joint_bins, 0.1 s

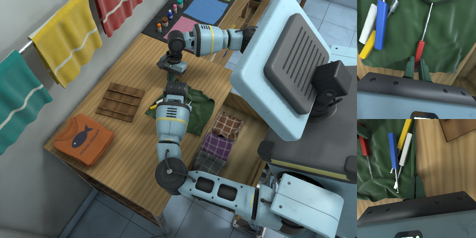R joints 108 19 -74 55 90 -82 -58, 660 -111 825, -2 34 -94, 100 2 -1, 2. L joints 110 14 -84 83 79 -91 -26, 544 30 817, 1 -1 -100, -100 7 -1, 12. Torso joints 349. Base. Camera 263 494 1811, 24 -41 -88, -87 -48 -2

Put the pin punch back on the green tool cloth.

128 128 128 128 128 128 128 8 128 130 128 129 129 127 124 23 128 128 128 128
